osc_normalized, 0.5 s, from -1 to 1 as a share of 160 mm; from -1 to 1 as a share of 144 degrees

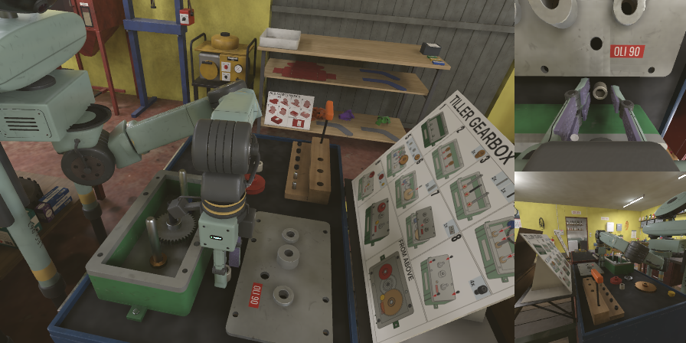R 550 -309 29, 0 0 -100, -24 -97 0, 35. Base. Camera 558 -651 480, 9 81 -58, 100 -7 6

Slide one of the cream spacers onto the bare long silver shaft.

[0.001, 0.000, -0.002, 0.000, 0.000, 0.000, 1.00, 0.000, 0.000, 0.000]
